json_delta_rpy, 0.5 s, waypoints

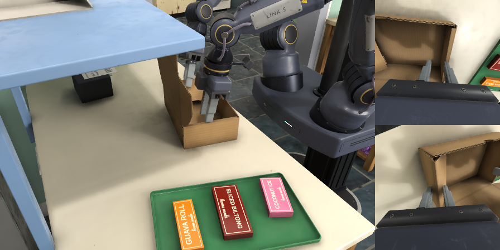R 478 -109 72, 35 36 -87, 12 90 42, 24. L 511 100 87, 18 -1 -98, 13 99 2, 29. Base. Camera 829 719 542, -32 -75 -58, -92 40 -1

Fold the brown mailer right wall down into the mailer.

{"right": {"position": {"x": -0.3, "y": 3.9, "z": -4.5}, "rotation": {"roll": -11.9, "pitch": -5.0, "yaw": -1.6}, "grip": 0.24}, "left": {"position": {"x": -0.8, "y": -0.4, "z": -7.6}, "rotation": {"roll": -0.8, "pitch": 0.3, "yaw": 0.0}}, "base": {"forward": 0.0, "left": 0.1, "turn_left": 0.0}}
